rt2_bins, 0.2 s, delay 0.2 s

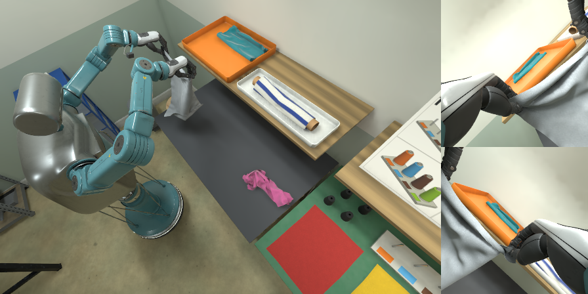R 615 -116 485, 36 3 -93, 93 8 36, 0, tips 13 50 120, 22 51 124, 3 53 125. L 616 110 487, 36 -3 -93, -93 8 -36, 0, tips 14 -42 125, 21 -53 126, 4 -48 126. Base. Camera 367 -798 1073, 21 47 -86, 79 -59 -13

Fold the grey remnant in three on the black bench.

0 109 128 117 128 128 128 255 128 128 128 128 128 128 128 128 128 109 128 117 128 128 128 255 128 128 128 128 128 128 128 128 128 128 128 128
